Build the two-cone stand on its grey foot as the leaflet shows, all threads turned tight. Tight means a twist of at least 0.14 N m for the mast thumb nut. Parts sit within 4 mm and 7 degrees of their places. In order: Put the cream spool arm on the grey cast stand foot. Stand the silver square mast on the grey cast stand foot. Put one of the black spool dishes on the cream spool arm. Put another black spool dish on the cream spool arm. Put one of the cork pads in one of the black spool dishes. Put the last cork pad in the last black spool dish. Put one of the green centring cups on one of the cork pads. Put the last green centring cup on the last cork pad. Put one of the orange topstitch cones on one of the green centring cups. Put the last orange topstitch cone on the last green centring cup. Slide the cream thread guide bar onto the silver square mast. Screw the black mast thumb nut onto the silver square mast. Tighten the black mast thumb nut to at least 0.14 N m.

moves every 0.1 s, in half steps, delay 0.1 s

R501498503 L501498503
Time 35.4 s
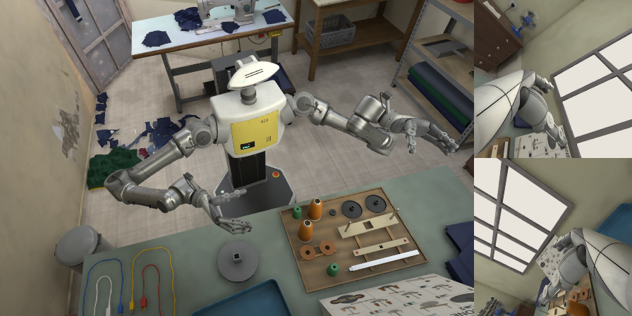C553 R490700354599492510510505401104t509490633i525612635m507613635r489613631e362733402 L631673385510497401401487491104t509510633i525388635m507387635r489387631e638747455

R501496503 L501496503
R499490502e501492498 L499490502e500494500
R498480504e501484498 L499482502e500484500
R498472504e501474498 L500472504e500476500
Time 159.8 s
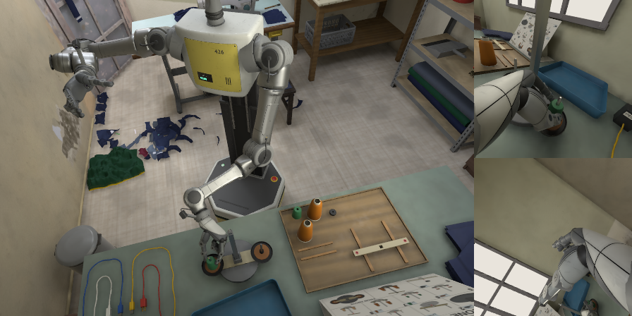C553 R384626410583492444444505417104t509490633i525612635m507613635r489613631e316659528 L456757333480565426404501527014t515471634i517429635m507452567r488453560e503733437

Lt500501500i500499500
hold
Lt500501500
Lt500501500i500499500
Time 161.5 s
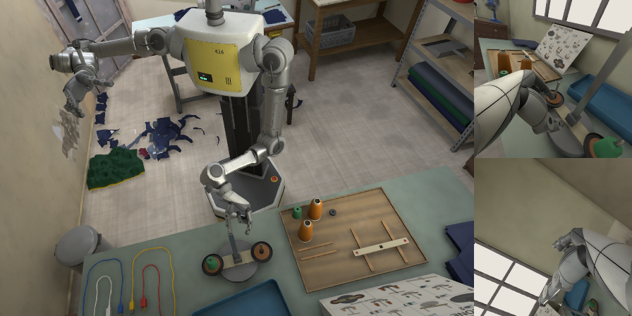C553 R384626410583492444444505417104t509490633i525612635m507613635r489613631e316659528 L484749359492567427401500511029t513481634i517418636m507453580r489457571e519742458

L595506564504480497500e541510555
L595506564503480499500e540506556
L596506562504480500500e539504558
L597506563504478500500e539500558
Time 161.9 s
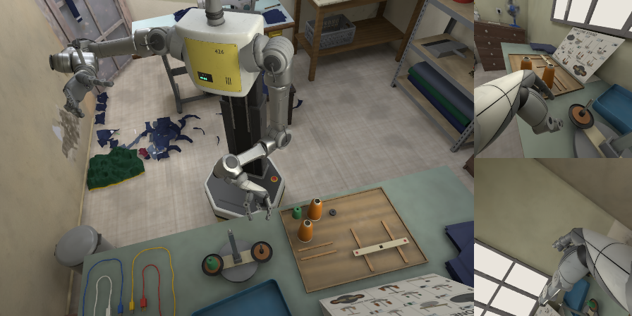C553 R384626410583492444444505417104t509490633i525612635m507613635r489613631e316659528 L503751372502569428400500497029t513481634i517418636m507453580r489457571e528744470

L595506564504478500500e539498558
L595506564504480500500e540496559
L593506563504480500500e539494558
L584506556503482499500e532494550
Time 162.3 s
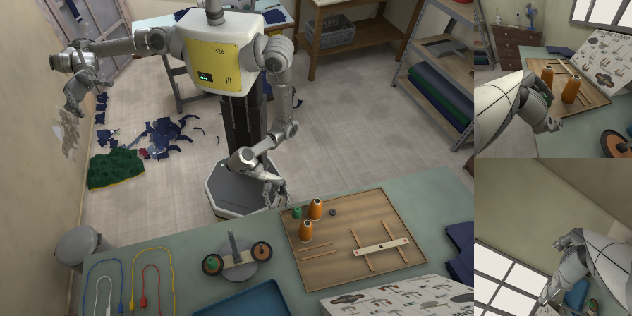C553 R384626410583492444444505417104t509490633i525612635m507613635r489613631e316659528 L523752385511572431401500483029t513481634i517418636m507453580r489457571e537744483

L567504544503486499500e523494540
L540502527503490499500e512496523
hold
L503500502500498500500
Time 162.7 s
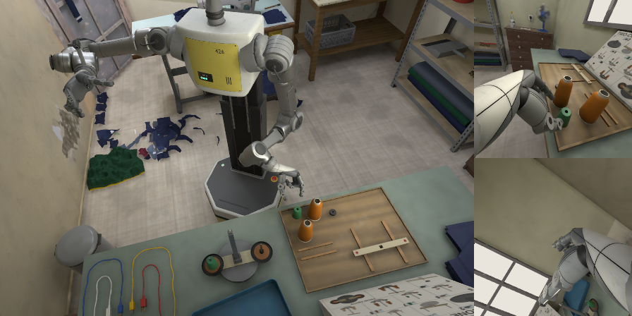C553 R384625410583492444444505417104t509490633i525612635m507613635r489613631e316659528 L536753395518573434403500474029t513481634i517418636m507453580r489457571e542743492

L503500499
hold
hold
L506514490
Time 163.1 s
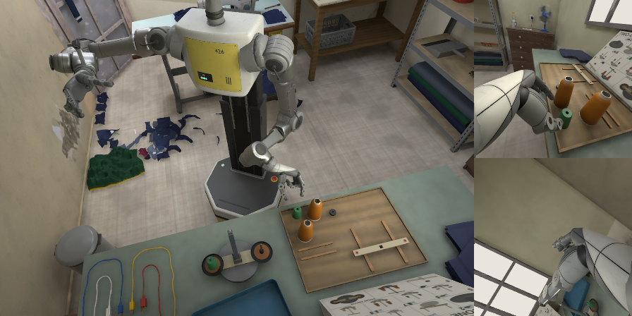C553 R384626410583492444444505417104t509490633i525612635m507613635r489613631e316659528 L536753394518573434404500473029t513481634i517418636m507453580r489457571e542743492

L509528480
L511536472
L511536472
L509530475
